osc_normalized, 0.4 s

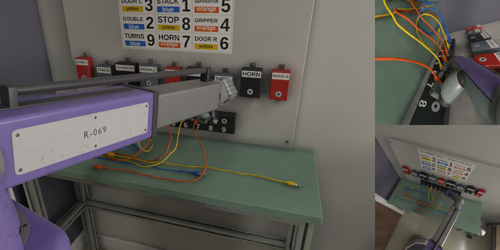R 861 127 895, 54 16 -82, -21 98 5, 0, tips 19 37 104, 19 60 104, 7 32 70, -8 29 64, -17 31 56. Base. Camera -33 -403 1367, 76 49 -42, 54 -84 -1

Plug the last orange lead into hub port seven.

[0.000, 0.000, 0.000, 0.000, 0.000, 0.000, 1.00, 0.002, 0.025, -0.030, 0.008, -0.022, -0.021, 0.000, 0.000, 0.000, 0.000, 0.000, 0.000, 0.000, 0.000, 0.000, 0.000, 0.000, 0.000]
